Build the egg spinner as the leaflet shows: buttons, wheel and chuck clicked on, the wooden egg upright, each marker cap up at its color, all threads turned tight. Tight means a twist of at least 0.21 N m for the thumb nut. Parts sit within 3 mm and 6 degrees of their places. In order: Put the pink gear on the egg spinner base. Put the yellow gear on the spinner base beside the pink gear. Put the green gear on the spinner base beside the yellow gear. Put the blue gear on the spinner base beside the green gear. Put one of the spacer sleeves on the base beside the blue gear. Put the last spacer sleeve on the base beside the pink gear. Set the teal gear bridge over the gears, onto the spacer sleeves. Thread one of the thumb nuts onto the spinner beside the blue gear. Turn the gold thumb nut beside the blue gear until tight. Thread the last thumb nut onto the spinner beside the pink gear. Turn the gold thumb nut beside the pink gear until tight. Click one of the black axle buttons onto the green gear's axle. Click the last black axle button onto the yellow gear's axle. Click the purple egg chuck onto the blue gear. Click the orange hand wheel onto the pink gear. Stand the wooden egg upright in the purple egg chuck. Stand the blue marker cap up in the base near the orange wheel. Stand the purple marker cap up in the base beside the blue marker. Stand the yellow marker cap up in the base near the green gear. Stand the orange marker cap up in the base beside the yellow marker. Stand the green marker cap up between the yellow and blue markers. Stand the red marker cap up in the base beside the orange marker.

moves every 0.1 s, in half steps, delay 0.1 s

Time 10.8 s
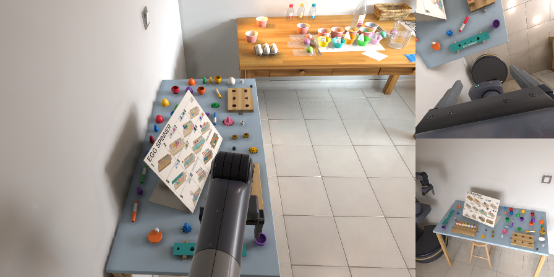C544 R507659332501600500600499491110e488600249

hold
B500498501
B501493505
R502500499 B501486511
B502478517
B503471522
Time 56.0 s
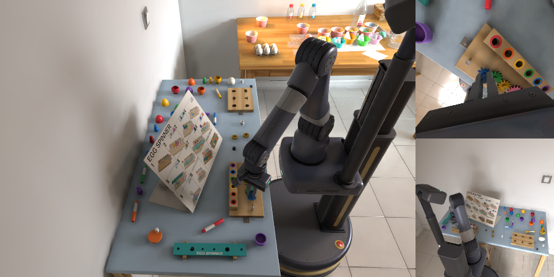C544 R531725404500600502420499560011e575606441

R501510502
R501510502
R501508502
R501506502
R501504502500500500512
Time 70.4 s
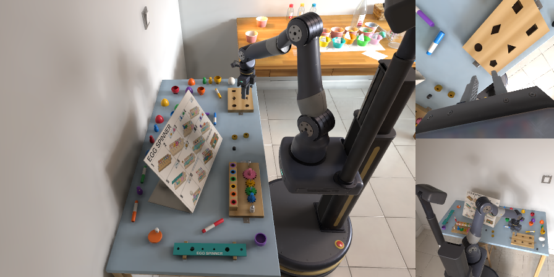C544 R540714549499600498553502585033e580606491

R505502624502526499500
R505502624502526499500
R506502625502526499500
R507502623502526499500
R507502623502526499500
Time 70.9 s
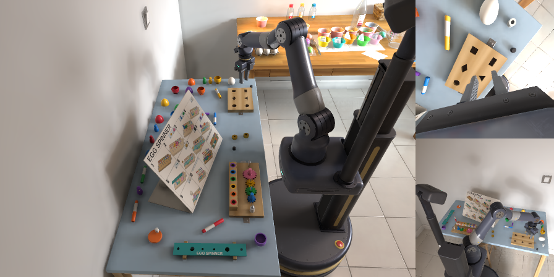C544 R541714583500600499572501569033e575619513

R507504618502526499500
R506514606502526499500
R505526590502524499500
R504536565502520499500
R502540541503514501500
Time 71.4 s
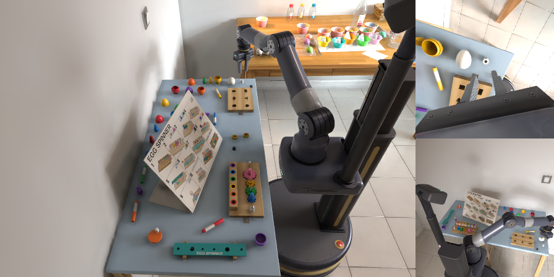C544 R543719612501600499587500550033e573641534

R500534518503508501500
R500524504
R499510498500502500500
hold
R501498497
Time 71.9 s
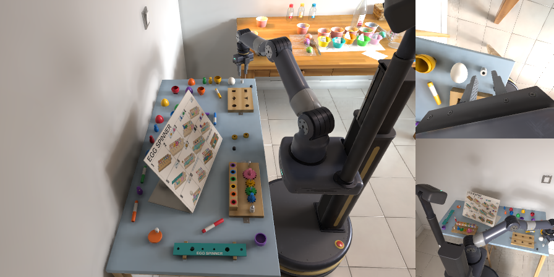C544 R543726616500600499590500544033e572649539

hold
hold
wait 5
R500498496
hold
hold
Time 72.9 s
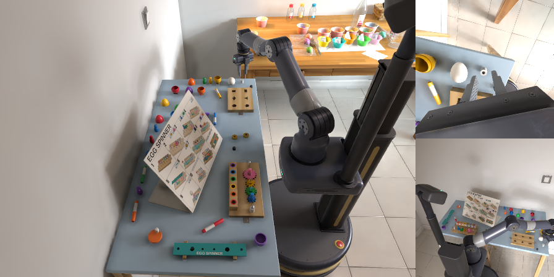C544 R543726615500600499590500544033e572649539

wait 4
R500512496
R499526494
R498538492
R499544494503500501500
R500536496
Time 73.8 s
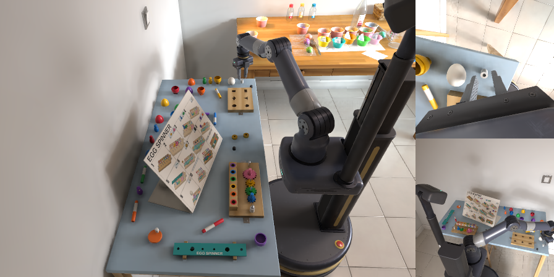C544 R543732614500600499590500544033e571649539

R500520496
R501508497
hold
hold
R499498498500500500467
hold
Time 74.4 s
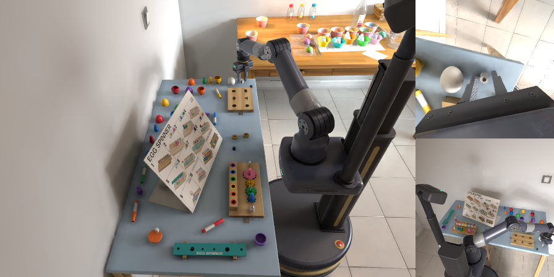C544 R543737614500600500590500544033e571650539

hold
hold
hold
hold
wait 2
R502488495
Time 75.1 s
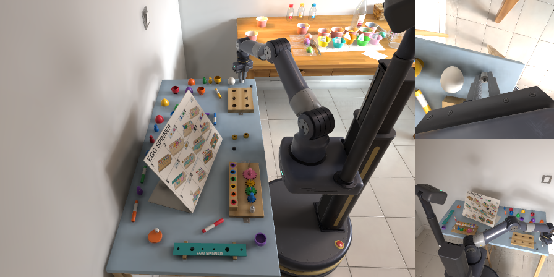C544 R543737614500600500590500544016e571650539

R500476487
R499462470
R498450453
R497442428
R498444410
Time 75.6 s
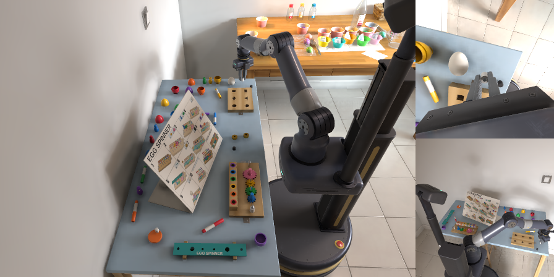C544 R543728606500600500590500544016e572641534

R495454396
R494470390
R495484385
R495492381
R494498379
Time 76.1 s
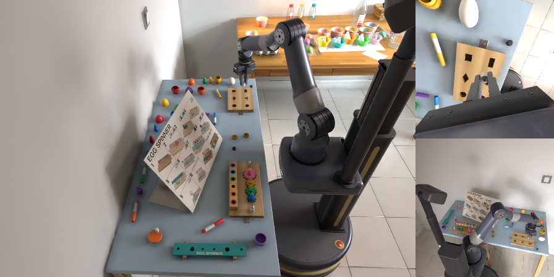C544 R541719577500600500590500544016e574620514

R494498379
R494498379
R495498381
R495498381
R495498381
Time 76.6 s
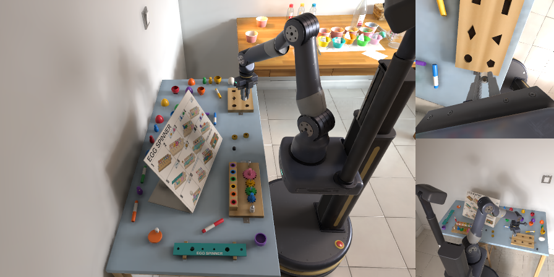C544 R539719544500600501590500544016e578608493

R495500381
R495500381
R494498384
R493498382
R492498380
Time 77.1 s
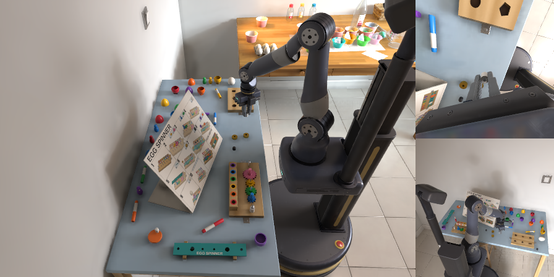C544 R537719511500600501590500544016e585602476

R492498380
R493500382
R493500382
R493498382
R492498380500500500500
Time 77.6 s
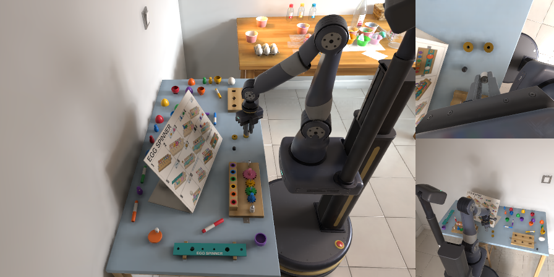C544 R536719478500600501590500544016e593600465

R492500384
R491504392
R492508409
R494510430
R496510458
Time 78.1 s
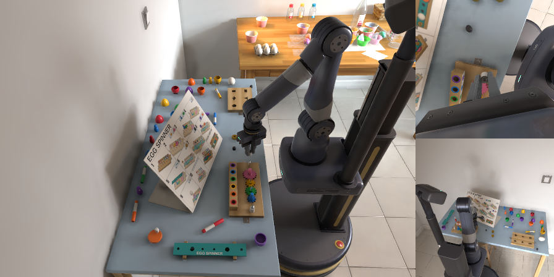C544 R534720450499600502590500545016e592600461

R496508482
R497506495
R497502499
hold
hold
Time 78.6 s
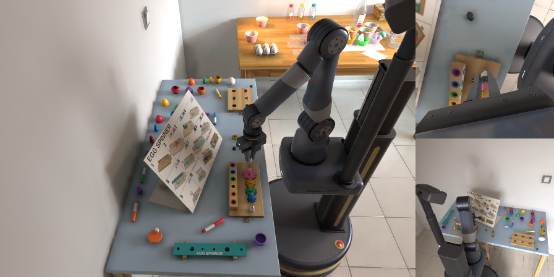C544 R533722446499600501590500544016e588601460

hold
hold
hold
R500500504
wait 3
R500500500
R500502500
R500506500
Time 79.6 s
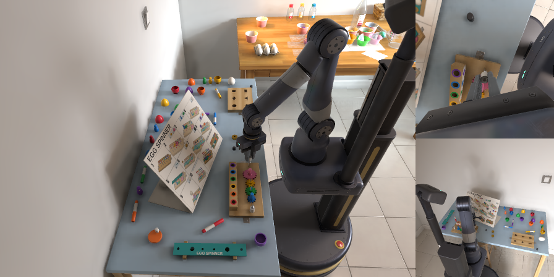C544 R533722446499600501590500544016e588601460

R503510501501500502500
R503510501
R500510500
R498510501
R501510502
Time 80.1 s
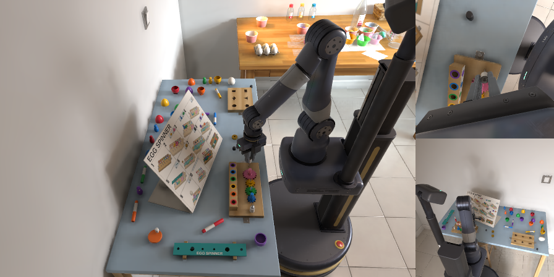C544 R533725446499600501590501544016e586601459

R501508502500500500500
R500508500
R500510500
R501510502
R501510502
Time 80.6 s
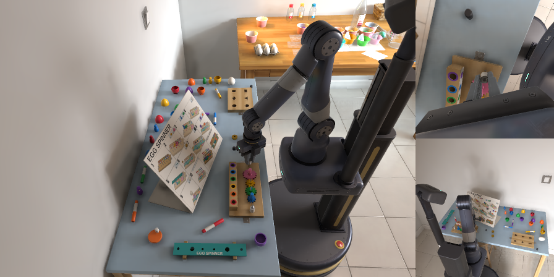C544 R533727446499600501590500544016e583601458

R500510500
R500510500
R500510500
R501510502
R501510502
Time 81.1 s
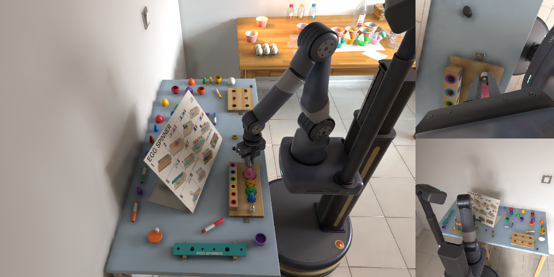C544 R533730446499600501590500545016e580602458

R500508500
R500506500
R500504500500500500513
hold
hold
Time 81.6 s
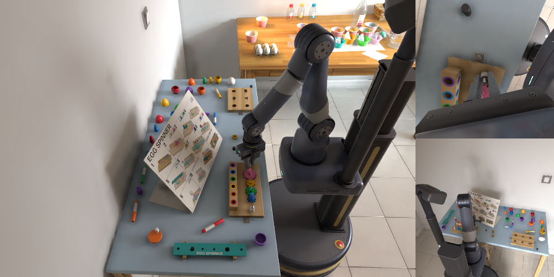C544 R533732446499600501590500544016e578603457

R501500502
hold
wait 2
R501488502
R500476500500496500500
R497460495500490500500
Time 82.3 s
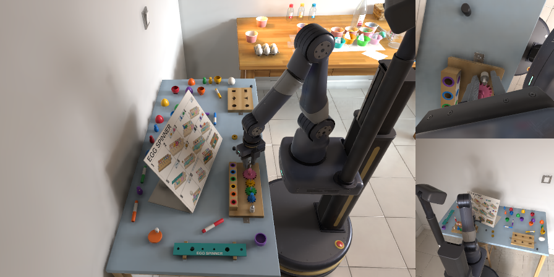C544 R533732446499600501590500545029e579602457

R493448486500486500500
R485448467500480500500
R474456446499474498528
R462472425499470498500
R456488410500470500500
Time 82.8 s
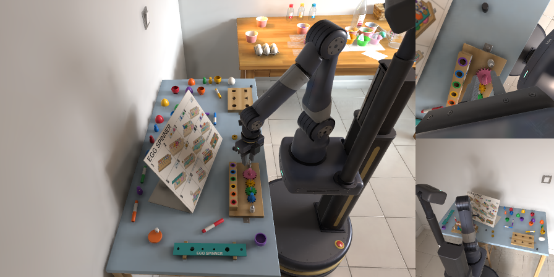C544 R530719439499600501581500558029e586601458

R451496401500470500500
R450500398499470498500
R450500398497470499500
R450500398498468501500
R450500398498468501500
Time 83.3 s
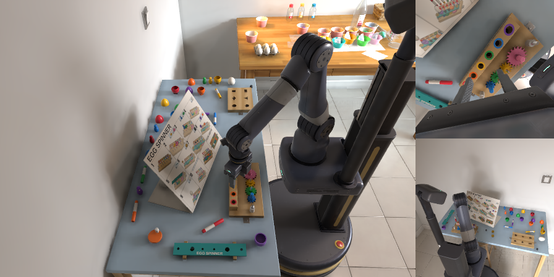C544 R516718412500600501561499579057e573606446

R450500398497470499500
R450500398497470499500
R450500400498470501500
R452500399498470501500
R453500401497468499500
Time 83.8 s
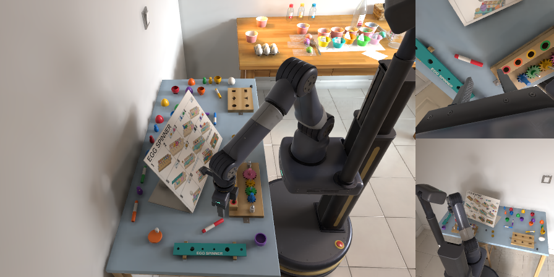C544 R502718383500600501535499594057e559617429

R455506409497470499500
R460514419498472501500
R471520438498478501500
R480524458498484501500
R490520478498490501500
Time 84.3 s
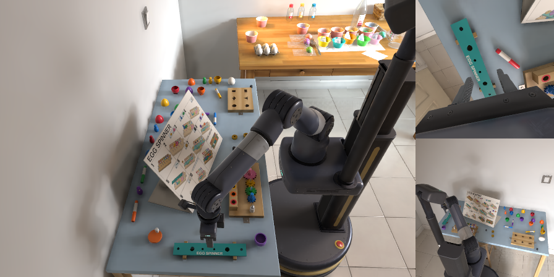C544 R491721360500600500509500600057e549633414

R497516493
R500508500
R501502502500500500500
hold
hold
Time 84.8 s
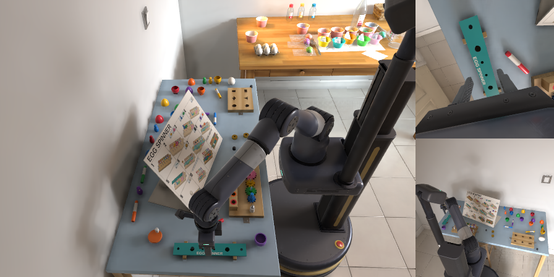C544 R489725357500600500505500600057e547637412

hold
hold
R504498503
R504496503
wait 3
R501514502
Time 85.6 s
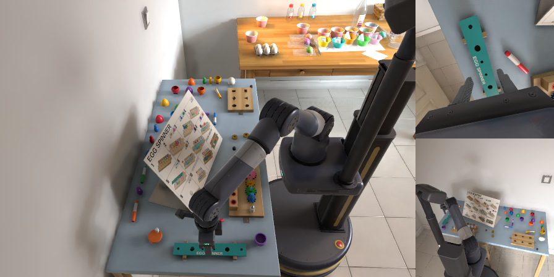C544 R490724357500600500505500600057e547637412

R501532502
R503546501
R502550499
R503540501
R501522502
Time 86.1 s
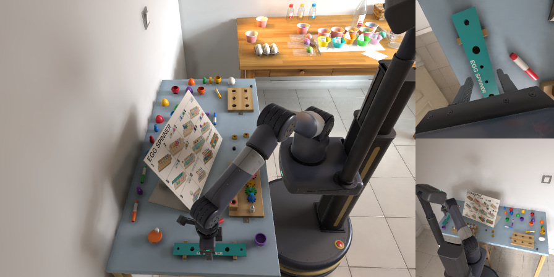C544 R490735356500600500505500600057e545641410

R501508502
hold
hold
R501498502501500502460
R501498502501500502460
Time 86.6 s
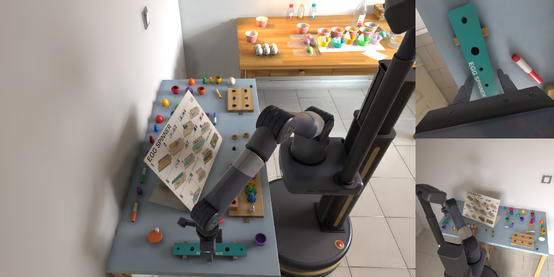C544 R490737357500600500505500600057e545642409

R503498501500500500460
R503498501498500501460
R501498502498500501490
R501498502500500500490
R501498502500500500490
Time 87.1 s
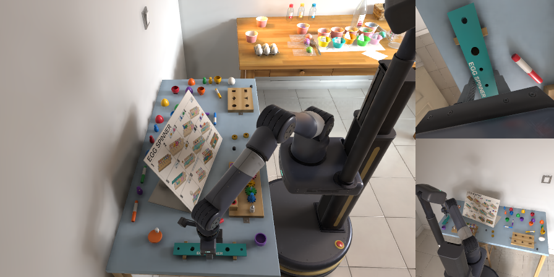C544 R490737357499600500505500600041e545642409

hold
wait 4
R504490503500498500500
R506480508500494500500
R514464520500484500500
R522452534500472500500
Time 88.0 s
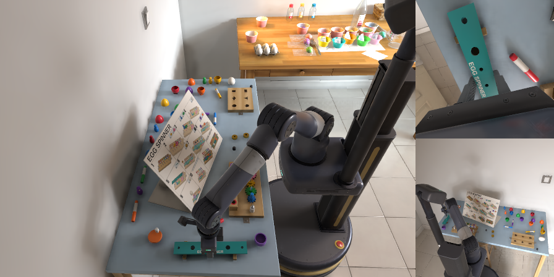C544 R490735358500600500501500600041e546640410

R532442549500460500500
R540440561500452500500
R547448571500446500500
R552460577502442499500
R556474582502442499500
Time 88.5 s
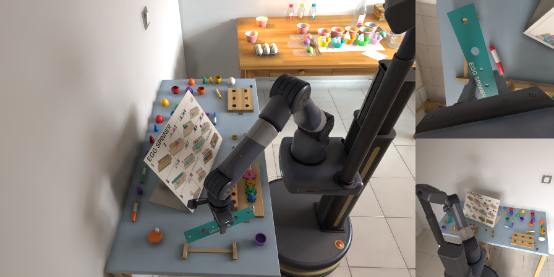C544 R501721373499600499459500591041e555623422

R559486587502442499500
R561494591502442499500
R561498591500442500500
R558502590500442500500
R557504588502442499500
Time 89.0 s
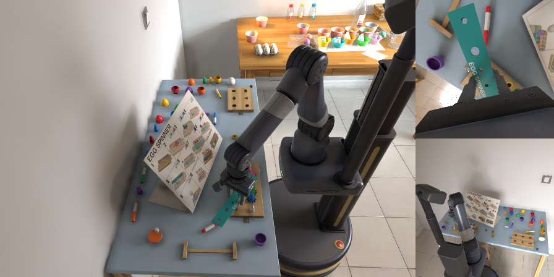C544 R517718397499600499417499556041e569609437

R555510584502444499500
R552516577500450500500
R543520564500460500500
R531520547502468499500
R517516527502480499500
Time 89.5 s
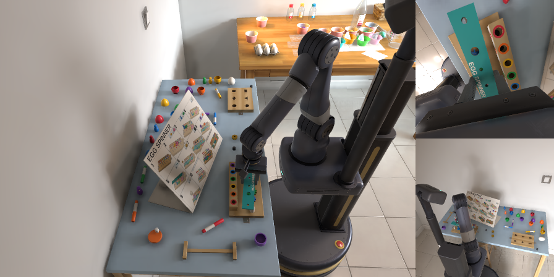C544 R530723417499600499401499513041e579603449

R509510514
R505506506500498500500
hold
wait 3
R498498501
R498500501
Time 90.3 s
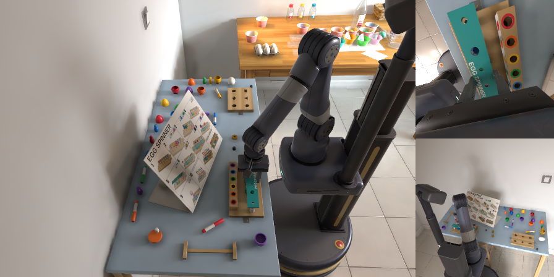C544 R532725419500600500400500506041e579603449

hold
hold
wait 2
R501502502
R503506501
R503510501
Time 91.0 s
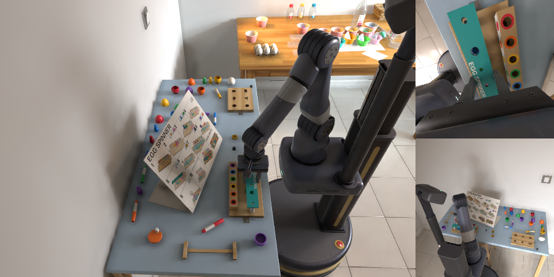C544 R532725419500600500400500506041e579603449

R500510500
R498510501
R501510502
R501510502
R501510502
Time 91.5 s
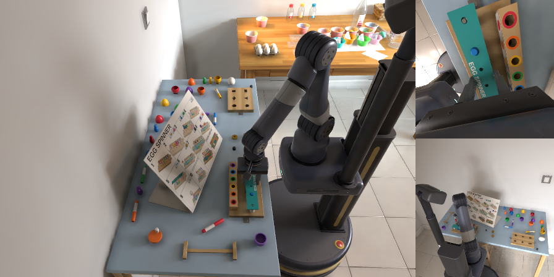C544 R532728419500600500400500506041e577604448

R501510502
R501508502
R501506502
R501504502500500500512
hold
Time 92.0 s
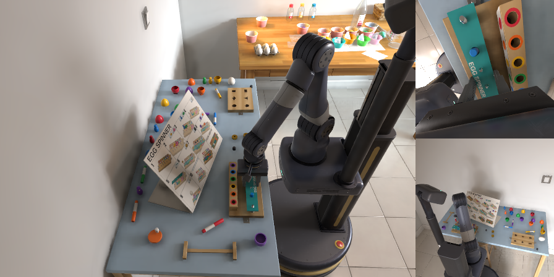C544 R532731419500600500400500506041e575605446

hold
hold
hold
hold
R500492504
R500482513
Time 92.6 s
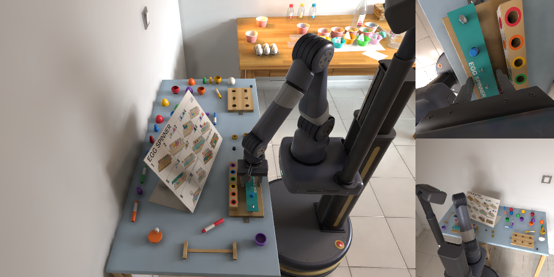C544 R532731419500600500400500506053e575605446

R497468530500504500500
R494458549500506500500
R490456573500508500500
R488458592500510500489
R487468603500510500500
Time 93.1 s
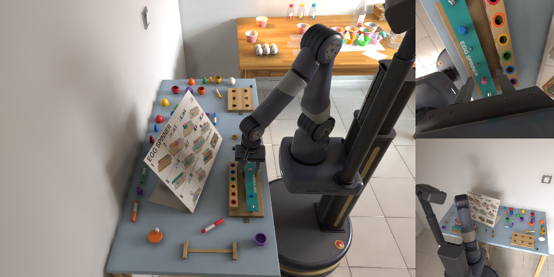C544 R530722433500600500401500511053e582602454

R486480611500510500500
R484490616502512499500
R485498618502512499500
R485504618503510501500
R484506616503510501500
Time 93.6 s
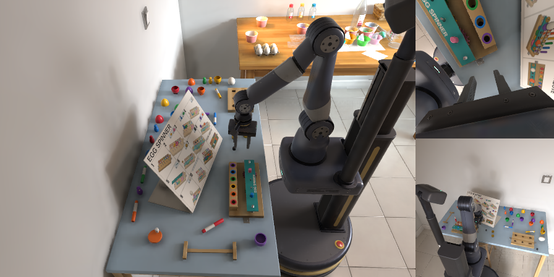C544 R526718463500600499402500522042e587601462

R484512611502510499500
R485518604502510499500
R488522587503510501500
R490524564503506501500
R496520539
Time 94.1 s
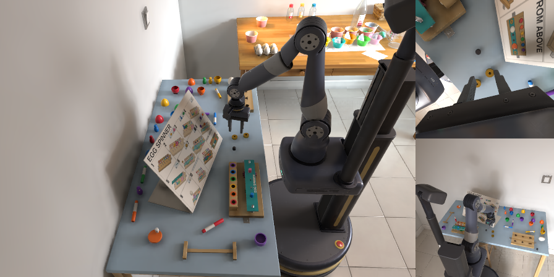C544 R523722490500600499405500531042e579603470

R498514519502502499500
hold
R501502502
hold
hold
R500516500
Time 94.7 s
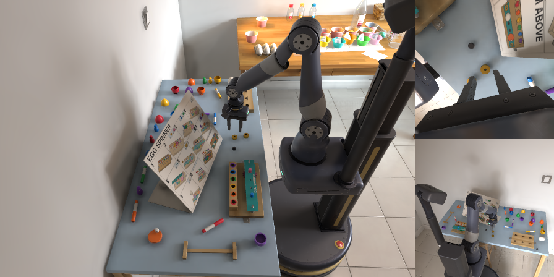C544 R522725494500600500405500532042e575604473

R498532501
R499548503
R501554502501500502500
R501542502
R500524500
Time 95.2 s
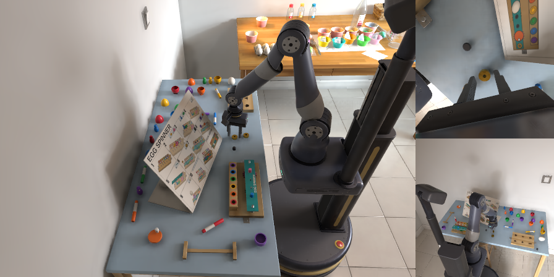C544 R522736494500600500405500532042e567607476

R500510500
hold
hold
R503500501500500500460
R503500501500500500460
R500500500500500500460
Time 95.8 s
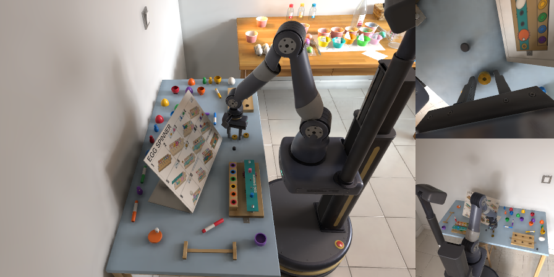C544 R522738494500600500405500532042e564608477

hold
hold
R501498502498500501462
hold
R502498499500500500500
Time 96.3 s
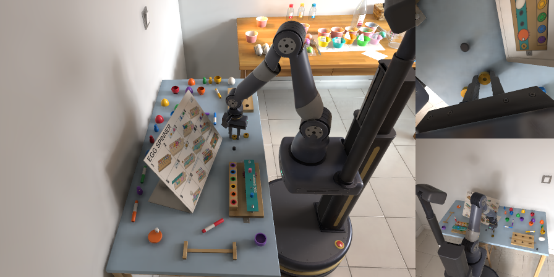C544 R522738495500600500405500532025e564608477

R502500499
hold
hold
hold
R501490497500498500500
R500478491500494500500
